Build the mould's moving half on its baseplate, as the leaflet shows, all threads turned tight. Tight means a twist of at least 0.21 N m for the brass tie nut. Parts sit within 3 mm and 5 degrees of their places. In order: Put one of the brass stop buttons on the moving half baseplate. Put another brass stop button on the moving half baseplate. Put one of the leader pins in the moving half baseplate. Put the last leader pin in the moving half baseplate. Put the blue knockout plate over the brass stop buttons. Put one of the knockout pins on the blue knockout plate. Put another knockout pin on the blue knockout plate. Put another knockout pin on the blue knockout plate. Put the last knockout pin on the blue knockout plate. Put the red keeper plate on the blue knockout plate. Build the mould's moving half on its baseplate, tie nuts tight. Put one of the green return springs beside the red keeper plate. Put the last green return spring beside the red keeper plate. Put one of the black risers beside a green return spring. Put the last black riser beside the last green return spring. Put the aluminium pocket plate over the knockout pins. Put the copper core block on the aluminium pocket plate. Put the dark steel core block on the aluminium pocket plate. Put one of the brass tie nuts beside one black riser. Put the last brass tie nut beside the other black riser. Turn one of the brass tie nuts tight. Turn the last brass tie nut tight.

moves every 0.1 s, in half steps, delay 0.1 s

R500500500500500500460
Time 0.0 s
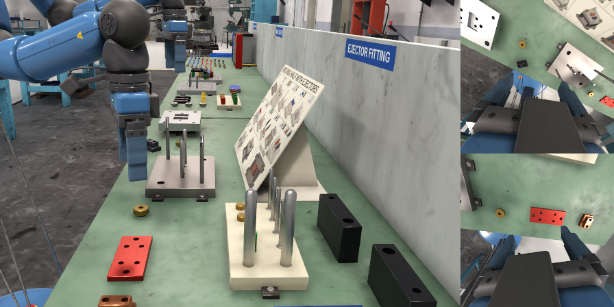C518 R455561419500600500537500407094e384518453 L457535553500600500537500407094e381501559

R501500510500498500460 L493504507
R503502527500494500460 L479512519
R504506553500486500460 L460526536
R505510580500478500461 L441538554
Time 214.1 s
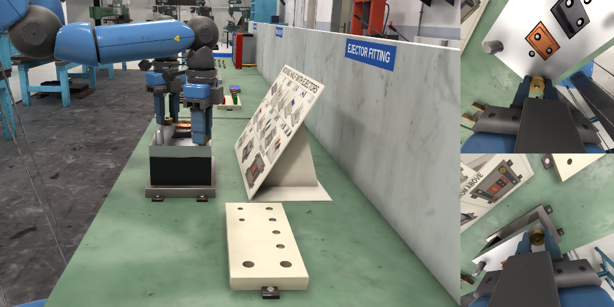C518 R480567483501600499459500409029e404507458 L454567524500600500416500446030e378517544

R499500501503608500500 L499500501499608501500
R499500501503610500500 L499500501501608501500
R499500501503608500500 L499500501501608501500
R499500501503608500500 L499500501501608501500
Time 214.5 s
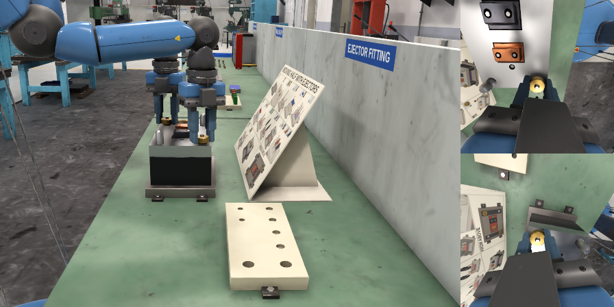C518 R480567483500600499405500468029e404507458 L454567524500600501403500525030e378517544

R499500501503608500500 L499500501501610501500
R499500501501608499500 L499500501501610501500
R499500501501606499500 L500500500501606501500
R500500500501596499500 L500500500501594501500
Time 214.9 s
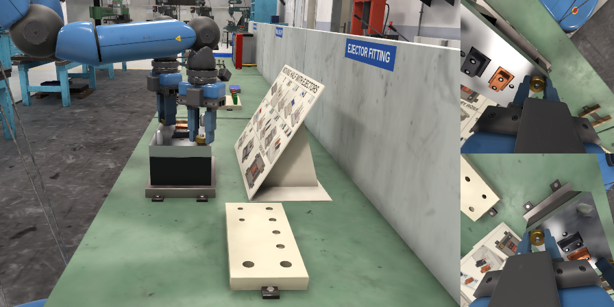C518 R480567483500600499412500547029e404507458 L454567524500600501453500588030e377517544

R500500500501578499500 L500500500500578500500
R500500500501544499500 L500500500500544500500
R500500500501516499500 L500500500500514500500
hold
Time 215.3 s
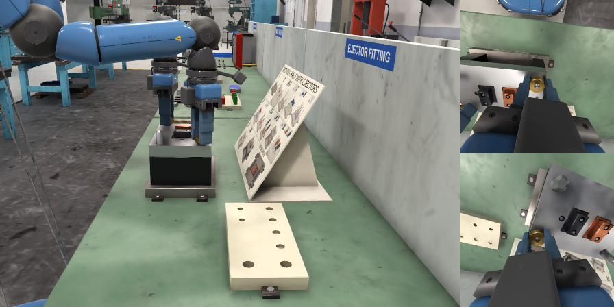C518 R480567483499600500450500587029e404507458 L454567524500600500506500600030e377517544

hold
R500500500501498499510 L500500500500500500510
R500500500501498499508 L500500500500500500507
hold
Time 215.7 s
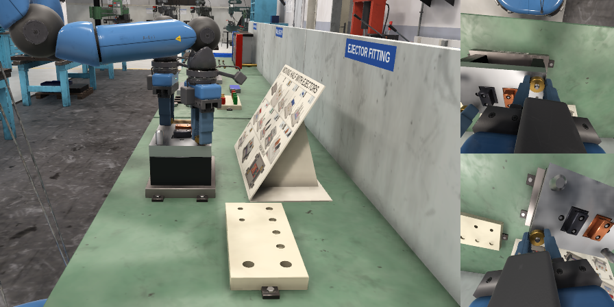C518 R480567483499600500451500587029e404507458 L454567524500600500507500600030e377517544

hold
hold
hold
R500500500500496500500 L500498500500496500500
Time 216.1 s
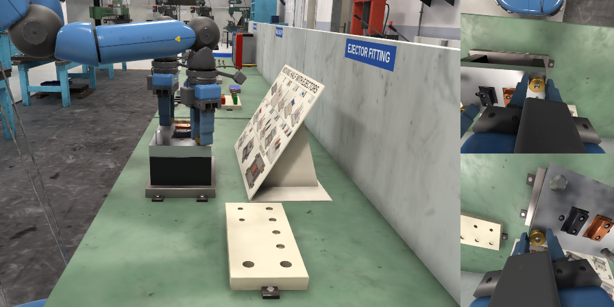C518 R480567483500600500451500587037e404507458 L454567524500600500507500600037e377517544

R499500501500468500500 L500498500500468500500
R499498501500436500500 L500500500500438500500
R500498500499412499500 L499500501500414500500
R500500500500400497500 L499500501500398500500
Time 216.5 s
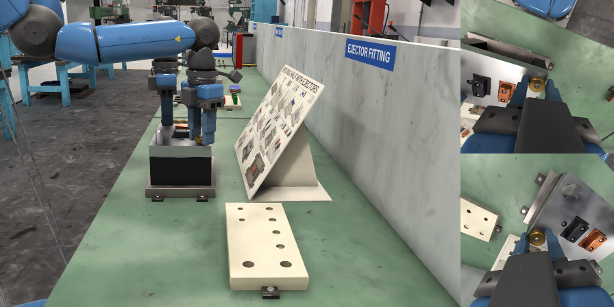C518 R480567483500600500425500567037e404507458 L454567524500600500475500597037e377517544

R500500500500394500500 L499500499500392500500
R500500500500390500500 L499500499500392500500
R500500500500390500500 L500498500501392501500
R499500499500392500500 L500498500501392501500
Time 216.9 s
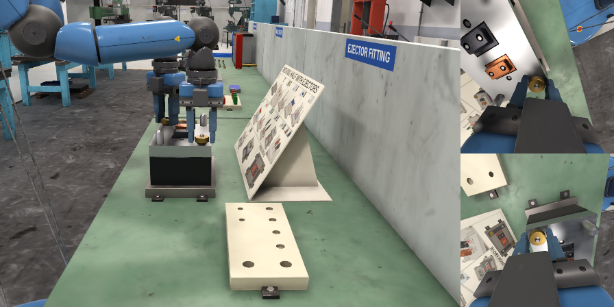C518 R480567483500600500400500492037e404507458 L454567524500600500412500548037e377517544

R500498500500392500500 L500500500501392499500
R500500500499390499500 L500500500501392499500
R500500500500390497500 L500500500500392500500
R499500501500392500500 L499498499500392500500
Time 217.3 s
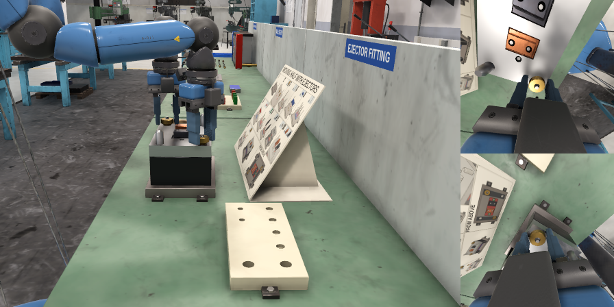C518 R480567483501600500439501421037e404507458 L454567524499600501405500469037e378517544

R500498500500392500500 L497498500500392500500
R500498500500390500500 L500500500500392500500
R499500499499390499500 L500500500500392500500
R500500500499392499500 L500500500500392500500
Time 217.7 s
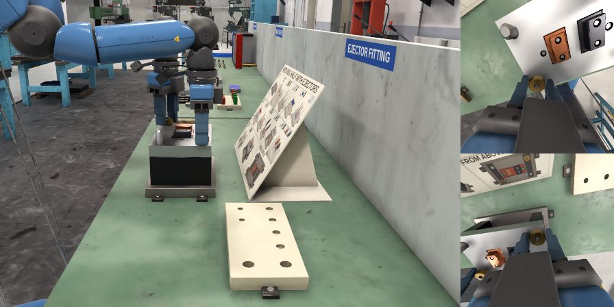C518 R480567483501600501517501401037e404507457 L454567524499600500458500409037e378517544

R499500501500392500500 L500500500500392500500
R499500501500390500500 L500500500500392500500
R500500500499390499500 L500498500500392500500
R500498500499392499500 L500498500501392499500
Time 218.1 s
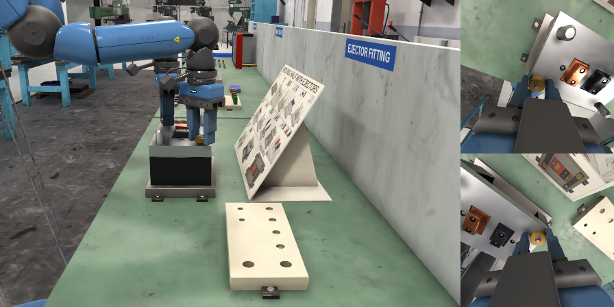C518 R480567483500600501584500445037e404507457 L454567524499600500537500407037e378517544

R500498500500392500500 L500500500501392499500
R500500500500394500500 L499500499500392500500
R499500499499404499500 L497500500500392500500
R499498499500422497500 L499500501500390500500
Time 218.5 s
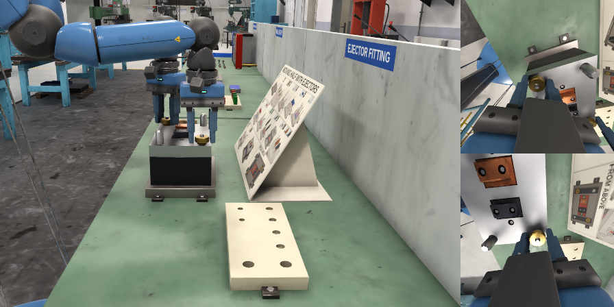C518 R480567483500600501598500522037e404507457 L454567524500600500593500464037e378517544

R500500500500454500500 L500500500500392500500
R500500500 L500498500500394500500
L500498500500406500500
L500500500501424499500
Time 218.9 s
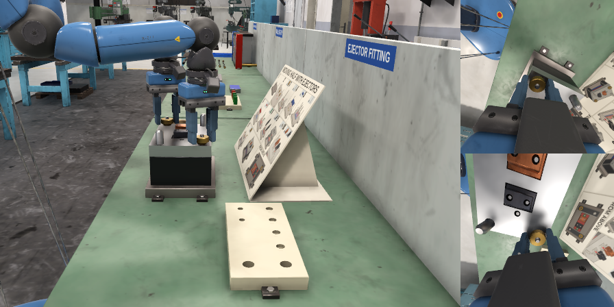C518 R480567483500600501587500549037e404507457 L454567524500600500591500542037e377517544

L500500500501454499500
L500500500500484500500
hold
hold
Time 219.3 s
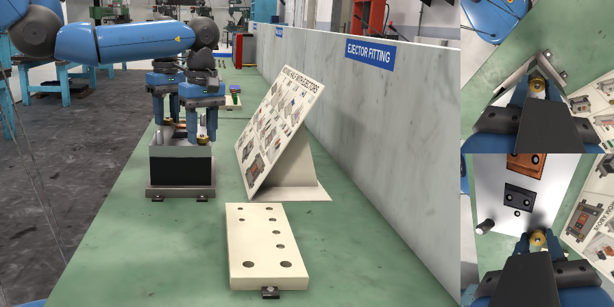C518 R480567483500600501587500549037e404507457 L454567524500600500575500566037e377517544

R500500500500500500463 L500498500500500500463
hold
hold
hold
hold
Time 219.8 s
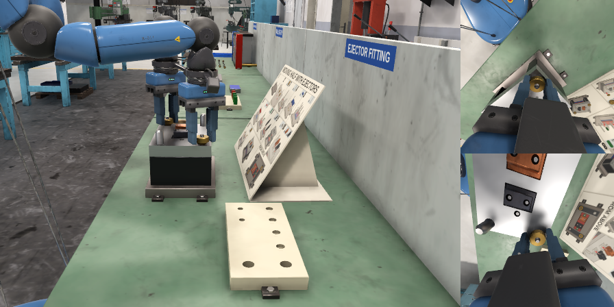C518 R480567483500600501587500549031e404507457 L454567524500600500575500566030e377517544

hold
R500498500500504500500 L499500499500506500500
R500500500500530500500 L499500499500534500500
R500500500500560500500 L499500499500566500500
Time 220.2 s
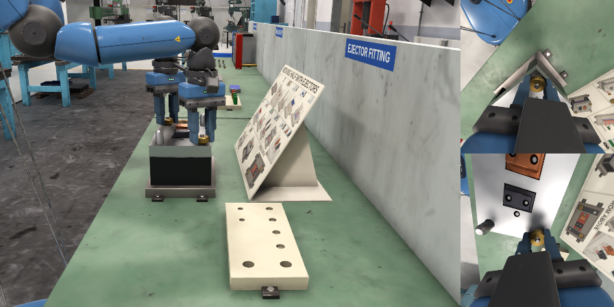C518 R480567483500600501589500545029e404507457 L454567524500600500578500562030e377517544

R500500500500582500500 L499500499500590500500
R500500500500594500500 L499500499500604500500
R500500500501600501500 L499500499499610501500
R500500500501602501500 L499500499499612501500
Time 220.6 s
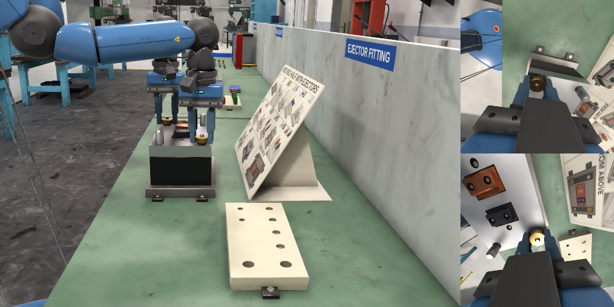C518 R480567483500600501599500483029e404507457 L454567524500600500600500497030e377517544

R500500500501602501500 L499500499499612501500
R500500500503602500500 L499500499499610501500
R500500500503602500500 L497500500499610501500
R500500500503602500500 L497500500499612501500
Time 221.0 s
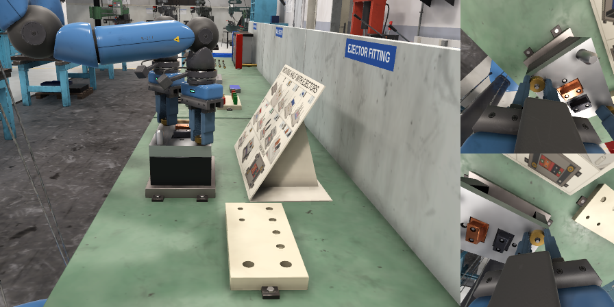C518 R480567483501600500558500419029e404507457 L454567524500600500564500424030e378517544

R500500500503602500500 L497500500500612500500
R500500500503604500500 L497500500499612501500
R500500500503604500500 L497500500499612501500
R500500500503602500500 L497500500499612501500
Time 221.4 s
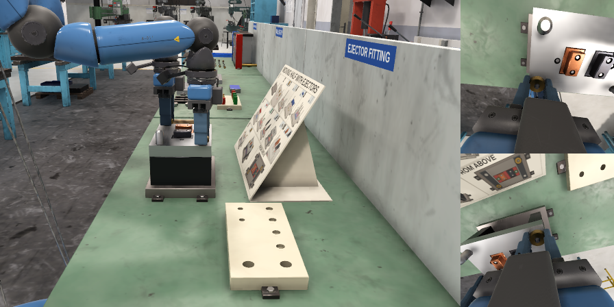C518 R480567483501600500485500401029e404507458 L454567524500600500485500401030e378517544

R500500500503602500500 L497500500499612501500
R500500500503600500500 L497500500500608503500
R500500500503590500500 L500500500500598500500
R500500500501576499500 L500500497500584500500
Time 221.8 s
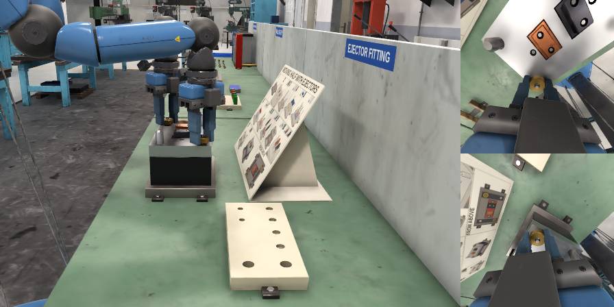C518 R480567483500600500422500437029e404507458 L454567524499600501419500442032e378517544

R500500500501548499500 L499500499499550501500
hold
hold
hold
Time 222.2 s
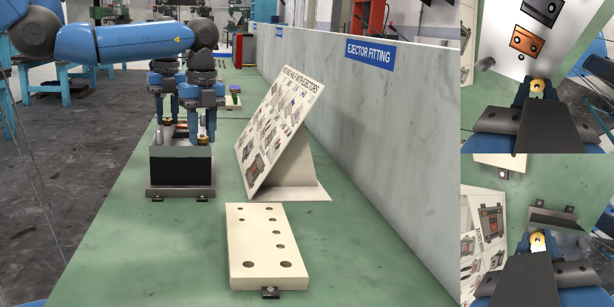C518 R480567483501600500409501459031e404507458 L454567524499600500405500468029e378517544

R500500500500504500500 L497500500500528500500
L499500499500554500500
L499500499500574500500
L499500499499586501500
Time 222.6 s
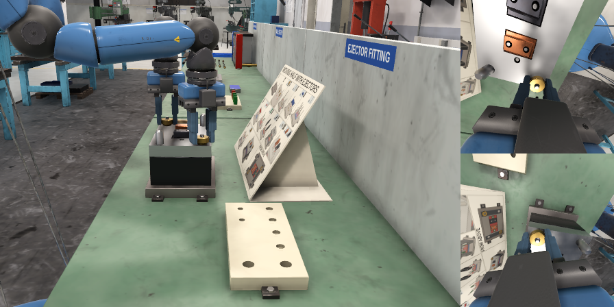C518 R480567483501600500409501459031e404507458 L454567524500600501400500492031e378517544

L497500500499582501500
L499500501500566500500
L499500501501540501500
hold
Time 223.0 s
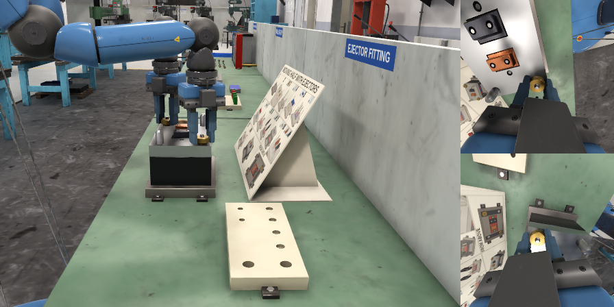C518 R480567483500600500409500460031e404507458 L454567524500600501410500543030e377517544

hold
L497500500500516500500
L497500500500532500500
L499500501500538500500
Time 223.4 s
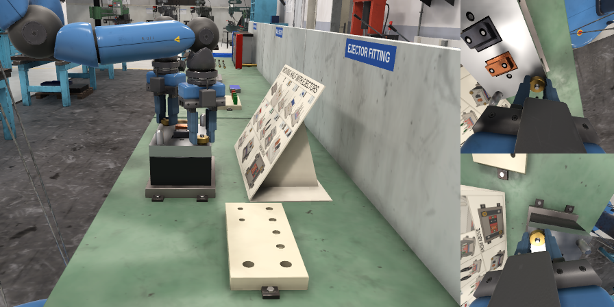C518 R480567483500600500408500460031e404507458 L454567524500600501415500552029e378517544

L499500499499542501500
L499500499501530501500
hold
L499500501500506500500
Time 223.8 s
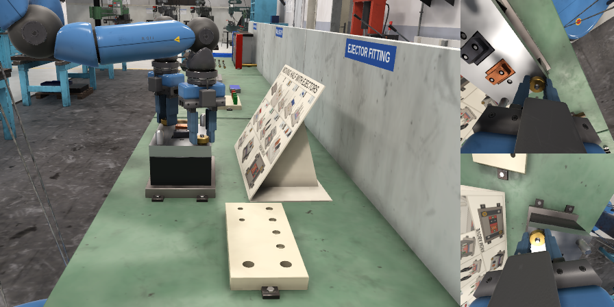C518 R480567483500600500408500460031e404507458 L454567524500600501427499568030e378517544

hold
R499500501500502500529 L499500501500504500530
hold
hold
hold
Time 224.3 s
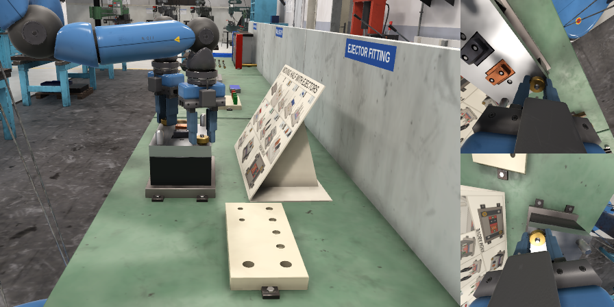C518 R480567483500600500408500460040e404507458 L454567524500600501428499569034e377517544

R500498500
hold
R500496500 L501496499
R499484499 L501484499
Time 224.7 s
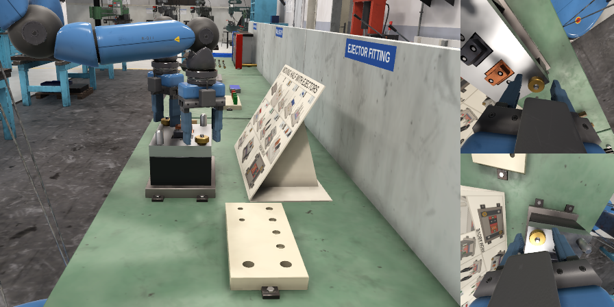C518 R480567483500600500408500461060e404507458 L454567524500600501428499570060e377517544

R499472499 L500470500
R499462499 L499460501500498500500
R497454497 L496454504500496500500
R491448481 L486452518500488500500
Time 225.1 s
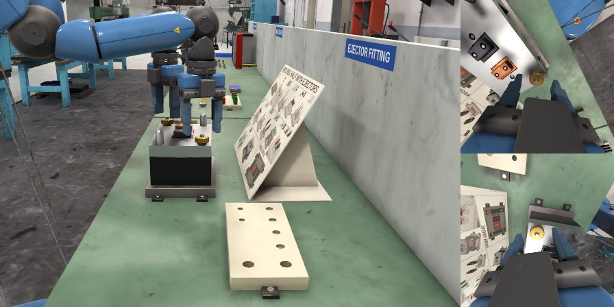C518 R480560483501600500408501461060e404507458 L454560524500600501428499569060e378517544

R484450461 L474456534500478500500
R473470435 L456476556500464500500
R465492413 L443498574500452500500
R455508400 L435508583500446500500
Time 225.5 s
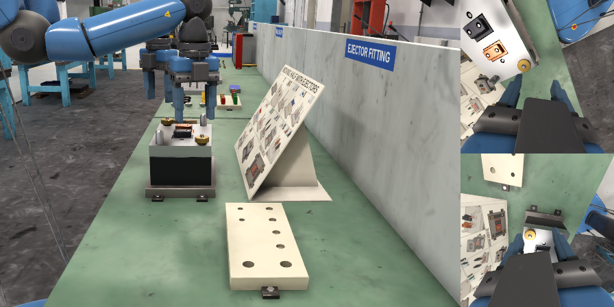C518 R476552472501600500408501461060e400510454 L447553534500600501415500552060e374518547

R455514400 L435510583500446500500
R462516410 L443510574501454501500
R471512426 L455508557501462501500
R480510448 L471506540501474501500
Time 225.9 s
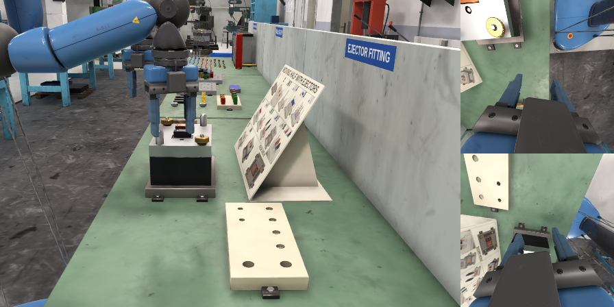C518 R466555451501600501408501461060e390515446 L434555551500600500402500518060e359520550

R487506468 L483504526500484500500
R495504486 L492502512500492500500
R499500496
L500500500
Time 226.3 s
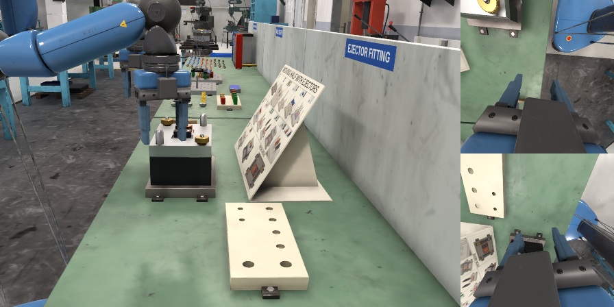C518 R464556445500600500408501461060e386516443 L430556555500600500400500506060e354520551

hold
hold
hold
hold
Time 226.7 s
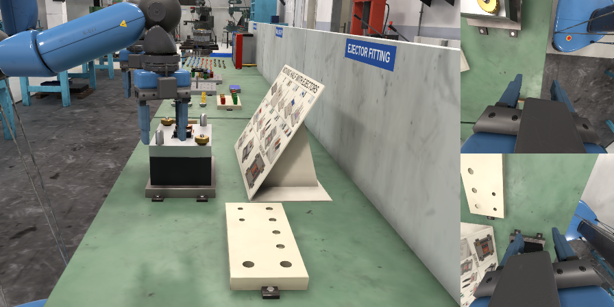C518 R464556445500600500408500461060e386516443 L430556555500600500400500507060e354520551

hold
hold
hold
hold
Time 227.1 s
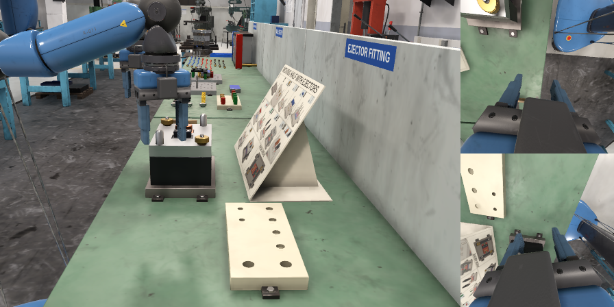C518 R464556445500600500408500461060e386516443 L430556555500600500400500507060e354520551

done
